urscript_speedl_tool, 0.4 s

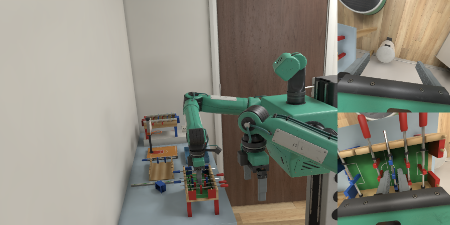R 76 669 1168, 0 100 0, 1 0 -100, 19. L 214 479 777, 0 100 0, 7 0 -100, 110. Base. Camera 1550, -3 28 96, 100 9 0

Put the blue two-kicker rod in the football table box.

speedl(in_tool([0.001, -0.002, -0.014, 0.00, 0.00, 0.00]), a=5) # right
rq_move(199) # right
speedl(in_tool([0.000, 0.000, 0.000, 0.00, 0.00, 0.00]), a=5) # left
rq_move(0) # left
set_base([0.000, 0.000, 0.000])
